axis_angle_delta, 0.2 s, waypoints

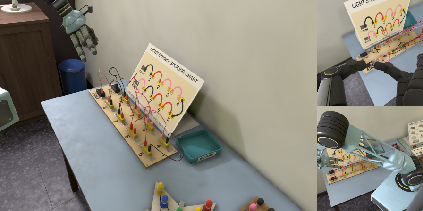R 725 187 286, 33 -49 -81, -82 -57 1, 18, tips 0 -22 158, 30 125 157, 0 20 160, -30 122 159. Base. Camera -15 -559 751, 70 36 -61, 52 -85 9

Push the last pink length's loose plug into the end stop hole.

position: 0.4 -0.3 2.0; rotation: 0.87 0.47 0.16 6.2; gripper: 1.8; thumb: 0.0 0.0 0.0; index: 0.0 0.0 0.0; middle: 0.0 0.1 0.0; ring: 0.0 0.4 -0.4
base: 0.0 0.0 0.0
